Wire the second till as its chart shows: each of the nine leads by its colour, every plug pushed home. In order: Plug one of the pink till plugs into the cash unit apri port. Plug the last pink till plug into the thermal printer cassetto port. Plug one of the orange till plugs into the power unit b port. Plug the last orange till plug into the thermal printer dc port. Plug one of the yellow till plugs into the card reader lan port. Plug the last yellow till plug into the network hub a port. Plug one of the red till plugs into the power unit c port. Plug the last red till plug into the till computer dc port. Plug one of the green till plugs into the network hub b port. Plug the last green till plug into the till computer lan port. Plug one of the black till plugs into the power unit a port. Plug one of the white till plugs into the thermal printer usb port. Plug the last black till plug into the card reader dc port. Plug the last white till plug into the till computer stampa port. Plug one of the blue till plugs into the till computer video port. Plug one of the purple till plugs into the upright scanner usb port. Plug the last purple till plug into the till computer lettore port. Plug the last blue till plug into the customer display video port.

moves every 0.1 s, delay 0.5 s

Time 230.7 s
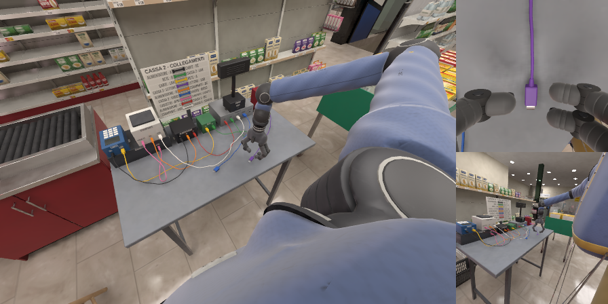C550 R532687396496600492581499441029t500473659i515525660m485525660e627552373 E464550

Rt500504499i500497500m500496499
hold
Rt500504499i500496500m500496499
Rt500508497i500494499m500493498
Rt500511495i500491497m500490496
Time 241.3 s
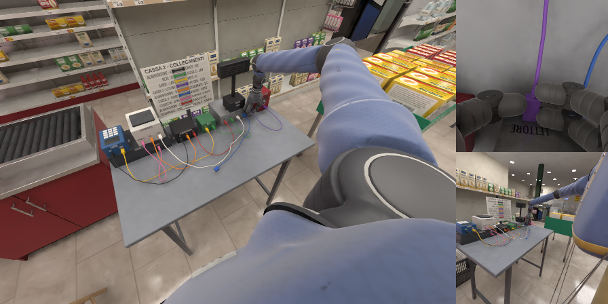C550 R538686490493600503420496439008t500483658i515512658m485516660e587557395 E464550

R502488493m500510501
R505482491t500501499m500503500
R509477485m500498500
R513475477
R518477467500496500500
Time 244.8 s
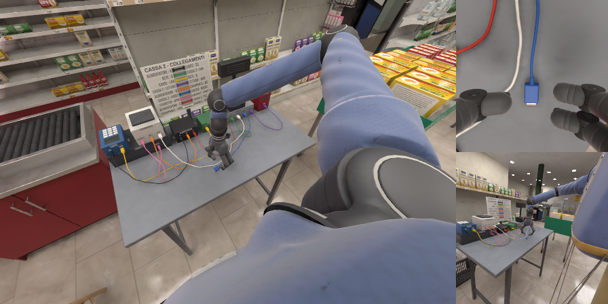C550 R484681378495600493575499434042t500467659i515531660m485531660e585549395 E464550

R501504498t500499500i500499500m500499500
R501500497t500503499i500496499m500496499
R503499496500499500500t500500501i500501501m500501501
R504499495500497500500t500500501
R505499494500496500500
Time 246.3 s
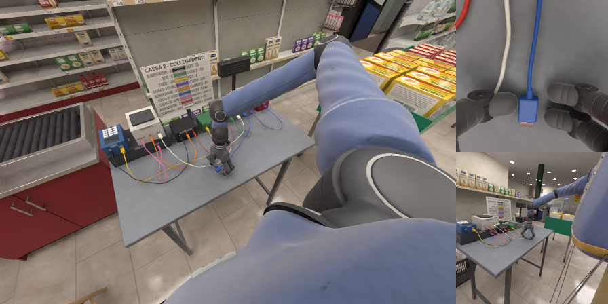C550 R486693375496600492581499441028t500474659i515524659m485524660e583555396 E464550

Ri500496501m500495500
Rt500503500i500496501m500495500
Rt500499500i500496501m500499500
Rt500498500i500496501
Ri500496501m500501500
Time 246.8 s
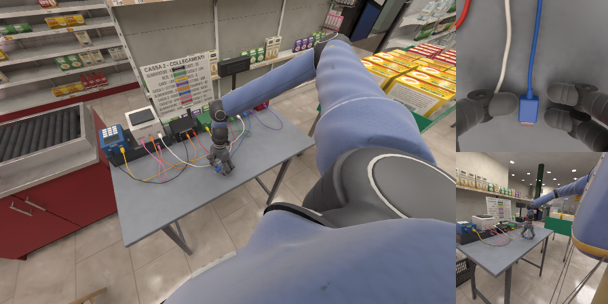C550 R486692375496600492581499441025t500476659i515523659m485523660e583554396 E464550

Ri500496501
Ri500496501
Ri500496501
Ri500496501
Ri500496501
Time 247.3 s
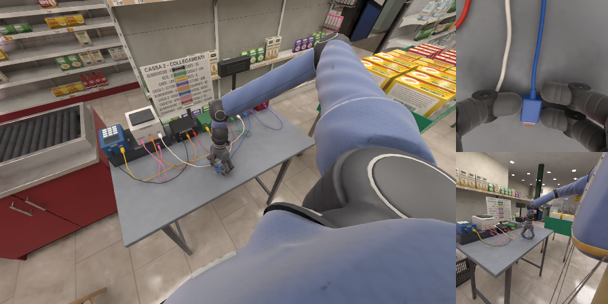C550 R486692375496600492581499441018t500477658i515517659m485519660e583554396 E464550

Ri500496501
Rt500504499i500499500m500498499
Rt500509496i500496498m500493497
Rt500515493i500492495m500489495
Rt500515493i500490495m500488495
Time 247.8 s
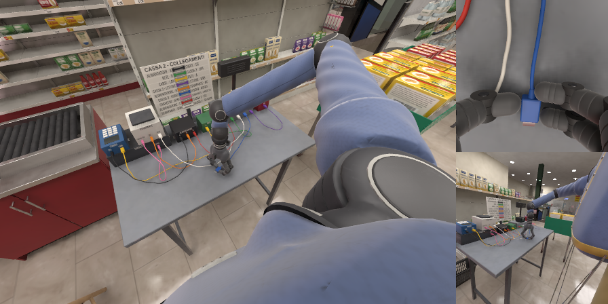C550 R486692375496600492581499441016t500477658i515511659m485520660e583554396 E464550

Ri500490495
hold
Ri500489495
Rt500514493
R500498499
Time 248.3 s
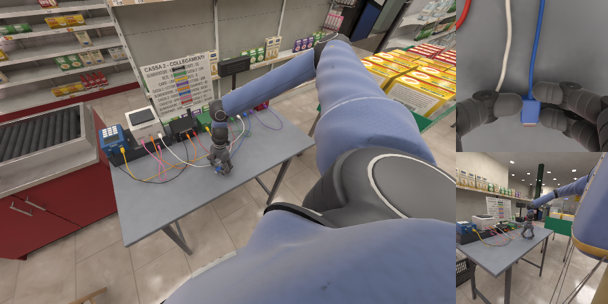C550 R486692375496600492581499441011t500480658i515509659m485518660e583554396 E464550

R500492499
R501483499
R503474503500505500500
R506469508500511500500i500488494m500487494
R512469517500518500500
R519472528500524499500
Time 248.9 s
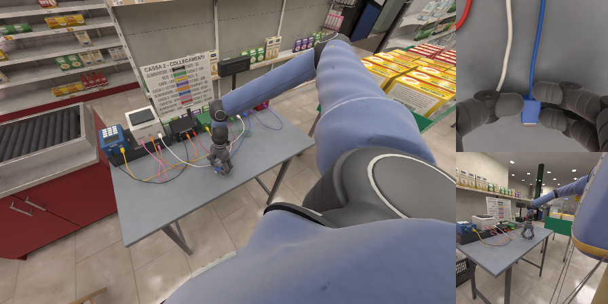C550 R486691375496600492581499441011t500480658i515509660m485518660e583554396 E464550

R526478538500528499500
R530484544500530499500e532491485
R532487547499531499500
R532487548500532499500
R533489547500532499500
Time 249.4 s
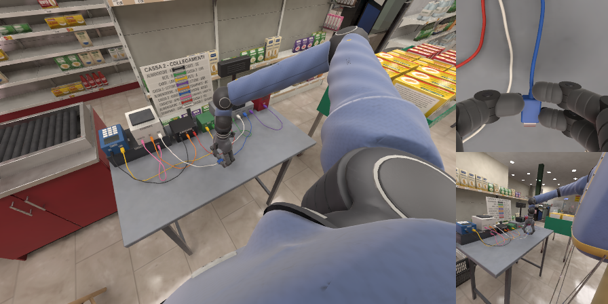C550 R491677383494600494563499423011t500480658i515509660m485518660e595548392 E464550

R532488547500531499500
R532488547500531499500
R532489548500532499500e510497493
R532489548500532499500
R529488549500531499500
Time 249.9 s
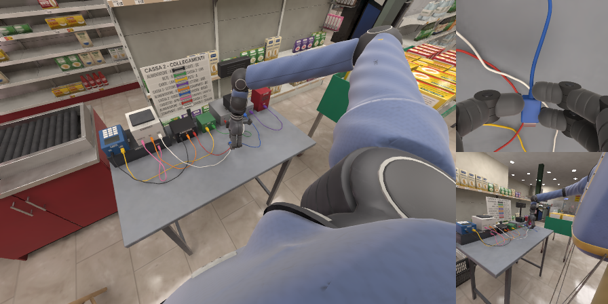C550 R508671409492600496510497401011t500480658i515509660m485518660e612547383 E464550

R522492551500531499500
R513495553500531499500
R500499550500529499500e471500517
R489501546501525499500e464500520
R483502537501517499500e465501519
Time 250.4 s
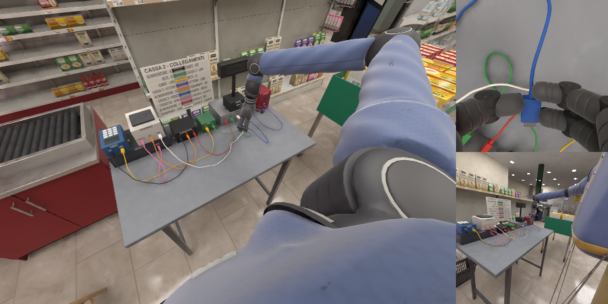C550 R525666436492600499452495412011t500480658i515509660m485518660e618547380 E464550

R483503529501510500500
R485502521
R489502515
R494500508
hold
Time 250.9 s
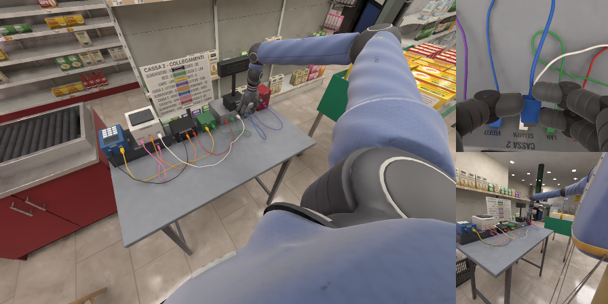C550 R524665462493600501417494445011t500480658i515509660m485518660e604546387 E464550

R499498498
hold
hold
R497496500
R495495502
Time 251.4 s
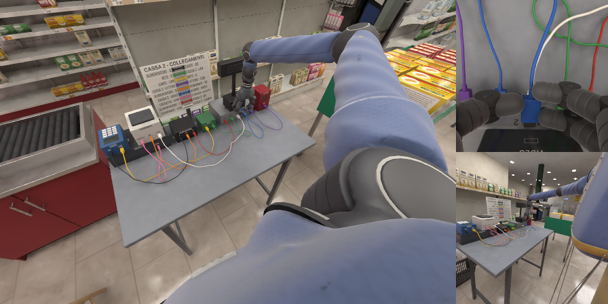C550 R520667469492600501415494448011t500480658i515509660m485518660e596546391 E464550

R494495503
R495496503
R496496504
R497497504
R496498504
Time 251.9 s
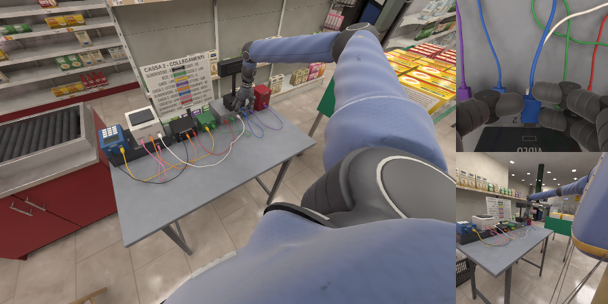C550 R519666470492600502415494448011t500480658i515509660m485518660e595546391 E464550

R497498503
R498498501
hold
hold
R497498502
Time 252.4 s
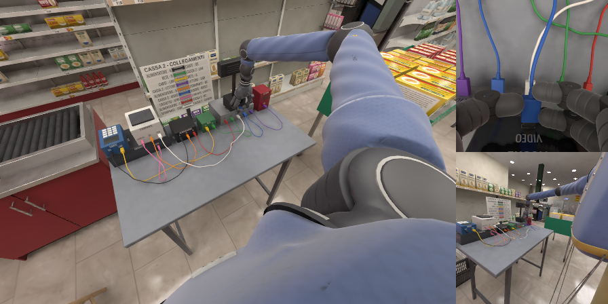C550 R517666473493600502415494448011t500480658i515509660m485518660e592546392 E464550

R495498505
R494497507
R493497507
R494498505
R495498504
hold
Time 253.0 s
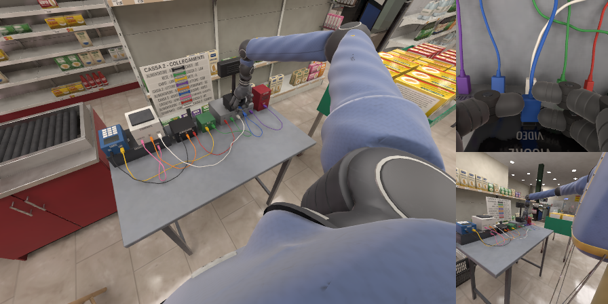C550 R516666474493600502415494448011t500480659i515509660m485517660e590547393 E464550

R495498504500501499500
hold
hold
R497498501t500512494i500492496m500490496
R499498498501500500500t500500502i500507503m500502503
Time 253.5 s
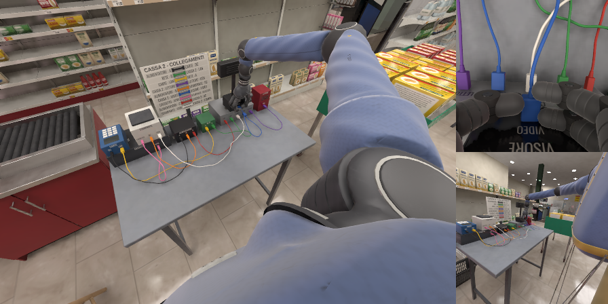C550 R515666476492600502415494447011t500480659i515509660m485518660e588547394 E464550

R499498498t500486507i500517507m500517508
Rt500481508i500525508m500521508
R498497498t500480507i500529507m500524507
R499493497t500488503i500518503m500522504
R501488495t500495500m500517502e497495501
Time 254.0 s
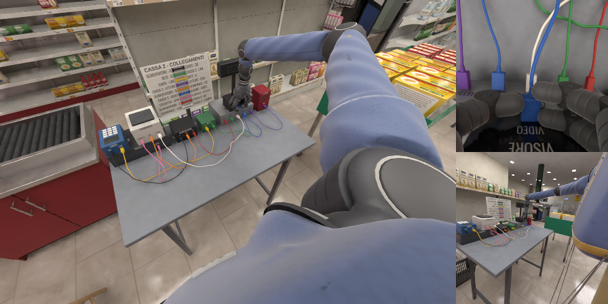C550 R515666476492600502415495447011t500480659i515509660m485518660e589547394 E464550

R503483491t500498500i500502500m500512501
R507478485m500501500
R512478479t500501500m500494500
R517479470499500499500t500501500m500492499
R522484462499500498500m500494499
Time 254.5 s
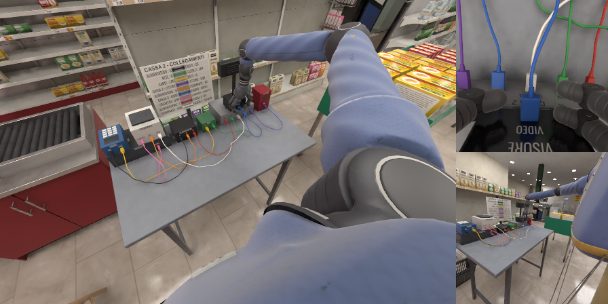C550 R516665475492600503415495447060t500459668i515540669m485543670e591546393 E464550

R524488457499500497500
R525487456498501497500m500498500
R522480458498501497500m500499500
R520474463e524494483
R516472470498500498500e517488487
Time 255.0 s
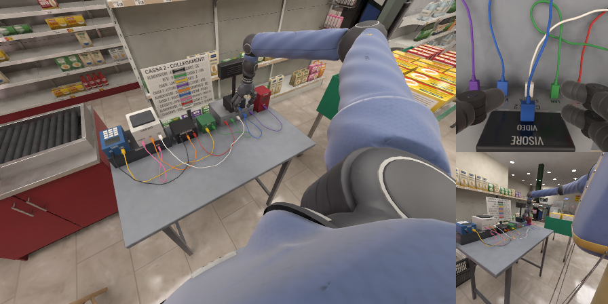C550 R522657464494600503415496447061t500458668i515541669m485543670e606545386 E464550

R515470473498500497500e513483489
R510474480e509483492
R507484485498500498500e504491496
R503490492
R501496497
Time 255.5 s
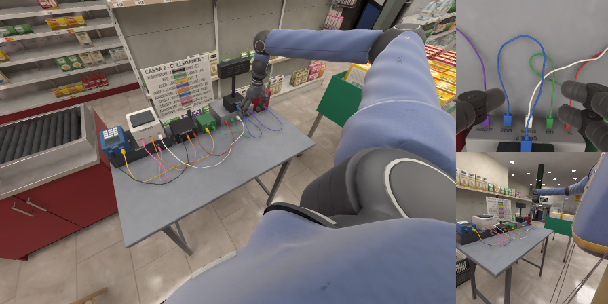C550 R534647444498600502415499448060t500458668i515541669m485541669e622541376 E464550

hold
hold
hold
hold
hold
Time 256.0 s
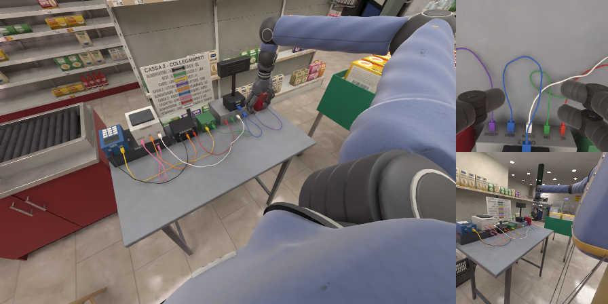C550 R539637437500600501415501448060t500458668i515541669m485541669e625536374 E464550

hold
hold
hold
hold
hold
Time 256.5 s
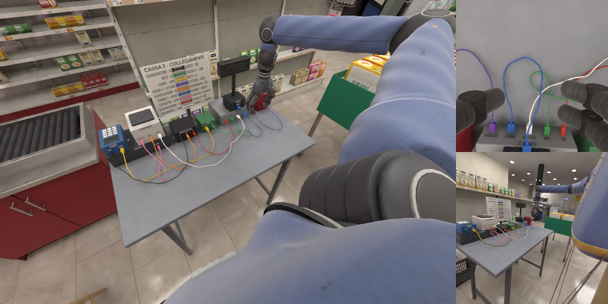C550 R539637436501600500415501448060t500458668i515541669m485541669e625536374 E464550

hold
hold
hold
hold
hold
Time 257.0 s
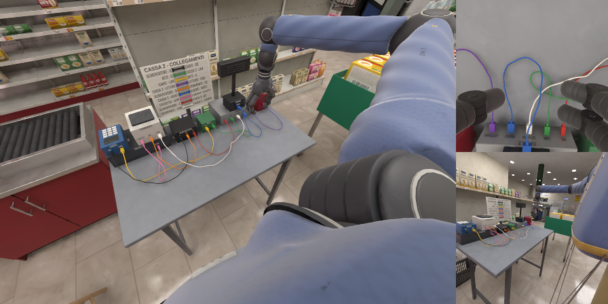C550 R539637436501600500415501448060t500458668i515541669m485541669e625536374 E464550

done
